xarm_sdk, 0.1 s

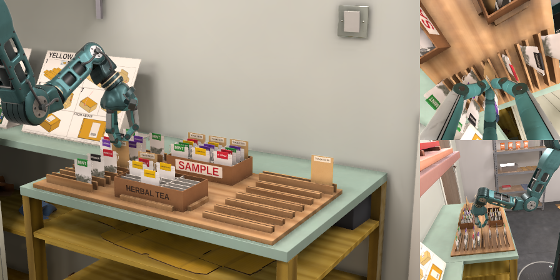R 503 -9 103, 0 0 -100, -59 81 0, 1, tips 0 -7 152, 9 5 152, -7 4 152. Base. Camera -853 -1279 614, 78 56 -27, 58 -82 -1
arm.set_servo_cartesian([503.4, -9.3, 103.3, -179.9, -0.2, -144.1])
arm.set_gripper_position(4)
arm.move_thumb(0.0, -7.4, 152.0)
arm.move_index(9.5, 5.5, 152.4)
arm.move_middle(-6.5, 3.8, 152.1)
base.move(0.0, 0.0, 0.0)

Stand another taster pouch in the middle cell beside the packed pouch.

arm.set_servo_cartesian([503.7, -9.2, 127.0, -179.8, -0.1, -144.1])
arm.set_gripper_position(0)
arm.move_thumb(0.0, 2.1, 147.0)
arm.move_index(-5.6, -2.5, 143.6)
arm.move_middle(7.7, -4.2, 143.5)
